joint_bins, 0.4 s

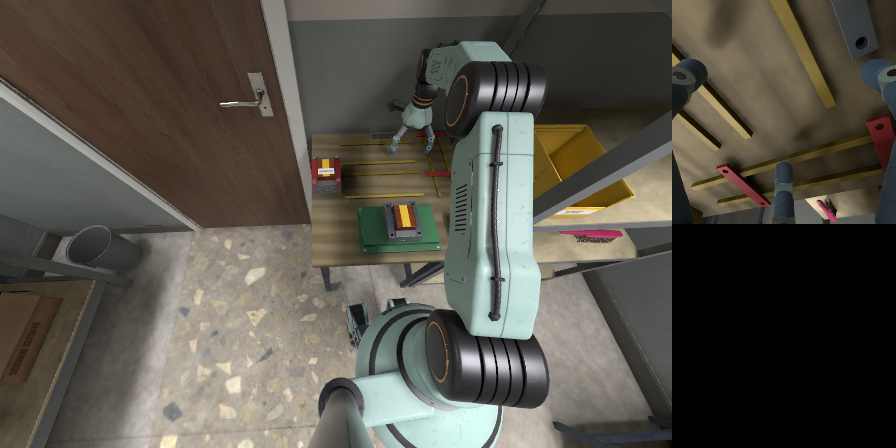R joints 12 52 58 1 67 52, 597 -136 881, -10 1 -99, 42 -91 -5, 123, tips 0 -70 147, 60 35 147, -60 35 147. Torso joints 265. Base. Camera 33 202 1492, 42 -6 -91, -13 -99 0

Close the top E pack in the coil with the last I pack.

121 134 119 128 131 135 221 128 128 128 128 128 128 128 128 128 128 128 128 128
